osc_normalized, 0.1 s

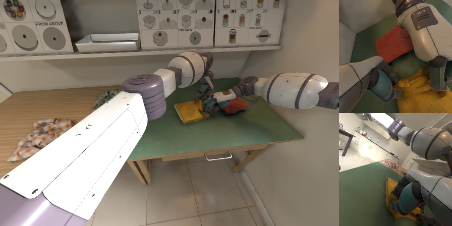R 690 -329 826, 1 41 -91, 6 91 41, 14, tips 21 41 153, 30 76 155, 6 76 154. L 819 -312 826, -11 39 -91, -25 88 40, 15, tips 21 -40 154, 30 -76 155, 6 -76 155. Base. Head -9 46. Camera 235 -12 1321, 69 -10 -72, -15 -99 0

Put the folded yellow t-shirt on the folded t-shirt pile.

[0.001, -0.011, 0.006, 0.000, 0.000, 0.000, 0.66, -0.001, -0.022, 0.001, 0.000, 0.023, 0.002, 0.000, 0.020, 0.001, 0.003, -0.008, 0.004, 0.000, 0.000, 0.000, 0.66, -0.002, 0.015, 0.004, 0.000, -0.021, 0.003, 0.000, -0.019, 0.000, 0.000, 0.000, 0.000, 0.000, 0.000]
